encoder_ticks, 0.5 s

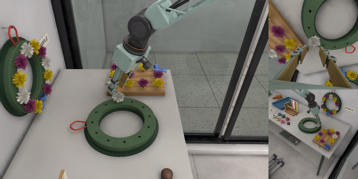R joints 30 43 83 -5 29 9, 904 -529 89, 33 -24 -91, 59 81 0, 52. Torso joints 55. Base. Camera 812 238 655, 2 -80 -61, -100 -2 -1
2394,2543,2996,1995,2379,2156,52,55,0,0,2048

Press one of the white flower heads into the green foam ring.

2395,2543,2998,1995,2377,2156,18,55,0,0,2048
